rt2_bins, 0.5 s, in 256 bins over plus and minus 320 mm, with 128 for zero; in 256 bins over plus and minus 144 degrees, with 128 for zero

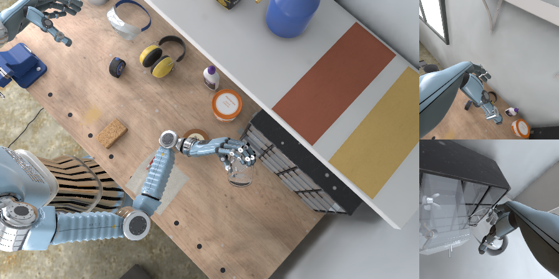R 575 -491 211, -16 -96 -25, 72 -28 64, 79, tips 16 42 129, 25 137 128, 6 138 128, -11 136 123, -27 134 106. L 499 48 518, 43 -71 -56, -65 -67 35, 108, tips 16 -23 126, 25 -155 127, 7 -155 127, -11 -156 122, -28 -156 103. Camera 424 -491 1244, 14 12 -98, 70 -72 1

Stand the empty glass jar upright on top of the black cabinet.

0 126 128 146 135 118 128 104 128 128 128 128 128 128 128 128 128 128 128 128 128 128 128 128 128 128 128 128 128 0 128 128 128 128 128 128 128 128 128 128 128 128 128 128 128
